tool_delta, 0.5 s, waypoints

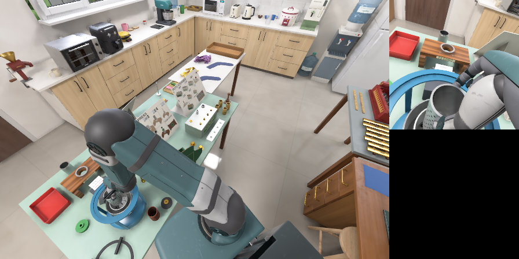R -407 780 268, -28 92 -26, -67 1 74, 33, tips 14 13 124, 15 77 125, 6 45 63. Base. Camera 1063, 0 76 66, 100 0 0

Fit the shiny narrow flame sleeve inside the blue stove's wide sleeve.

R474501562500500500485t501517498i502484497m500500500
